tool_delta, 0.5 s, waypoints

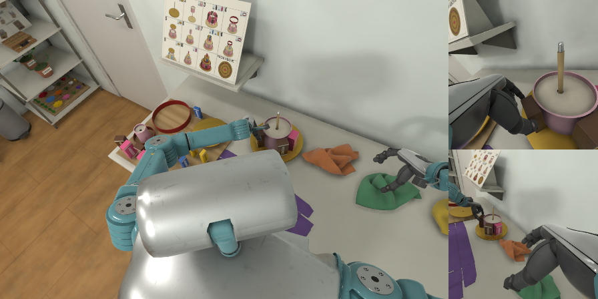R 372 695 348, -42 90 7, 15 0 99, 81, tips 15 -2 124, 21 95 126, 4 95 125. L 39 888 676, 38 92 6, 19 -1 -98, 35, tips 15 -13 124, 15 -81 125, 6 -44 73. Base. Camera 990, -10 83 56, 99 12 0

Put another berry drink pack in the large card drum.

R500500500500500500501t500500500m500500500 L456497452498495510500t500500500i500499500m500500501 B500500500
